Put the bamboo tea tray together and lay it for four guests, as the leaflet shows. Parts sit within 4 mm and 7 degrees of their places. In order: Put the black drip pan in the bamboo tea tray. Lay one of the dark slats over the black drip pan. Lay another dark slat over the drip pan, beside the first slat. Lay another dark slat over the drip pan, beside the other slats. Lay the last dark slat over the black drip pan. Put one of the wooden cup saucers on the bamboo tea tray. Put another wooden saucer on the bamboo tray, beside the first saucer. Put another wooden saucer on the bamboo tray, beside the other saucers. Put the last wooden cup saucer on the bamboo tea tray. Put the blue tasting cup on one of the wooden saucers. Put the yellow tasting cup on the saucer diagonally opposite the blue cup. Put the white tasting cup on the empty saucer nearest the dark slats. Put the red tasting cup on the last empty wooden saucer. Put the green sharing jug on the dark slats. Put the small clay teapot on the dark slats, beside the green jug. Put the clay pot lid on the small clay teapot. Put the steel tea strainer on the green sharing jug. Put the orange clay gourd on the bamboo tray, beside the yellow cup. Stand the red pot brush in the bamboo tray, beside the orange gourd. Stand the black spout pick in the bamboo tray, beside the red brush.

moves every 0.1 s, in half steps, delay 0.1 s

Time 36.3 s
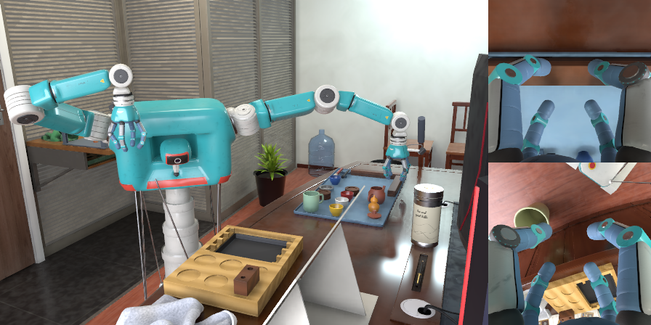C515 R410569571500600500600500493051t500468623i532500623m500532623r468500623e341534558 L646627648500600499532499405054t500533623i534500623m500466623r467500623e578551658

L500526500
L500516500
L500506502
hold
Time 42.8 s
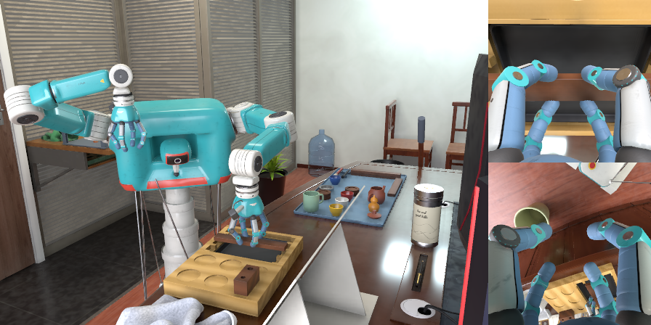C515 R410569571500600500600500493051t500468623i532500623m500532623r468500623e341534558 L501624512499600500407500463037t500525623i525500622m500475622r475500623e529562578

L497506505500500502500i483503493m498517493r519503492
L497508504i483503493m498517493r519503492
L498508502i483503493m498517493r519503492
L500508502i483503493m498517493r519503491
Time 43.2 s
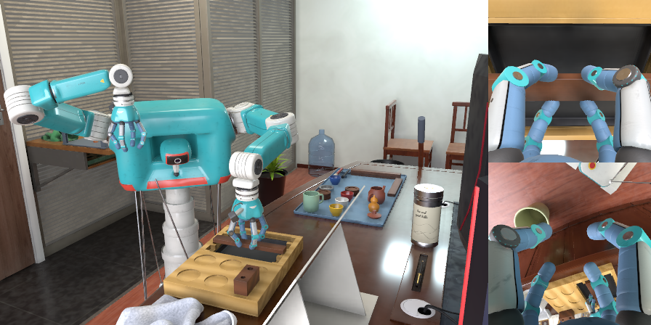C515 R410569571500600500600500493051t500468623i532500623m500532623r468500623e341534558 L501627513498600500407499463037t500525623i525500622m500475622r475500623e529563578

L500506502i483503493m498517493r519503491
L500508502i483503493m498517493r519503491
L500508502i483503493m498516493r519503492
Li483503493m498516493r519503492
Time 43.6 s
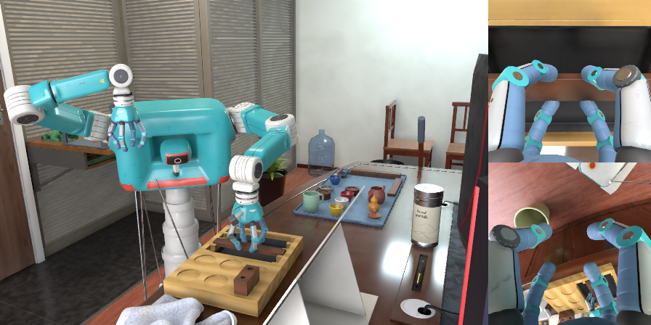C515 R410569571500600500600500493051t500468623i532500623m500532623r468500623e341534558 L501629513498600500407499463037t500525623i525500622m500475622r475500622e529564578

Lt500491497i488502496m499512496r513502495
Lt500497499i496501499m500504499r504501499
Lt500501500i501500500m500499500r499500500
Lt500502500i502500500m500498500r498500500
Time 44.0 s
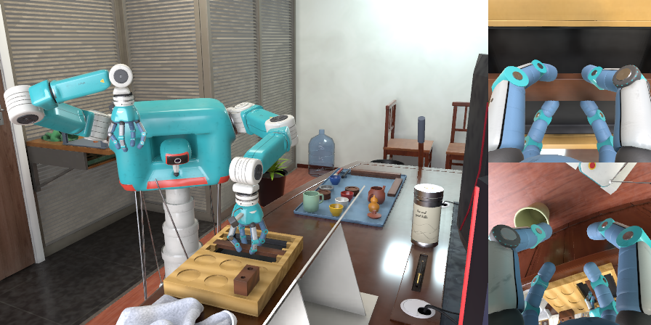C515 R410569571500600500600500493051t500468623i532500623m500532623r468500623e341534558 L501629513498600500407499463042t500527623i528500623m500472623r472500623e529564578

Lt500503500i503500500m500497500r497500500
Lt500504500i504500500m500496500r496500500
Lt500506500i506500500m500494500r495500500
Lm500496500
Li503500500
hold
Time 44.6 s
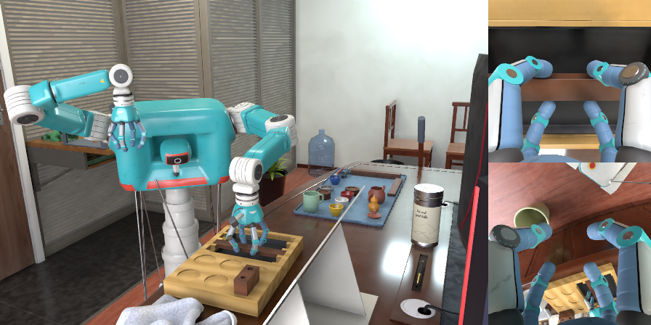C515 R410569571500600500600500493051t500468623i532500623m500532623r468500623e341534558 L501629513498600500407499463053t500533623i533500623m500467623r467500623e529564578

hold
hold
L500484502
L503470505500498500500t500496500i496500500m500503500r504500500
L519462518500494500500t500488500i488500500m500511500r512500500
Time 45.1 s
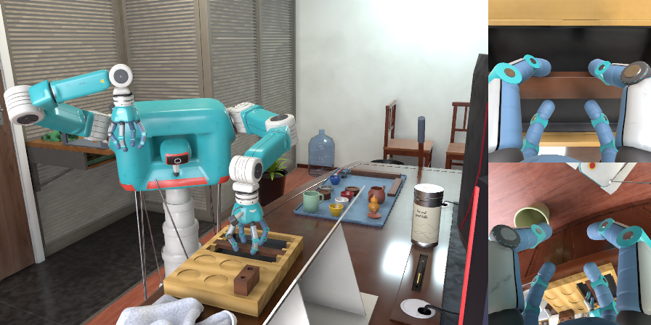C515 R410569571500600500600500493051t500468623i532500623m500532623r468500623e341534558 L501627513498600500407499462053t500533623i533500623m500467623r467500623e530563579

L538462536500488500500
L560472555500482500500t500488500i488500500m500511500r512500500
L574486570500478500500t500489500i488500500m500512500r512500500
L581494575500476500500t500498499i497500499m500503499r503500499
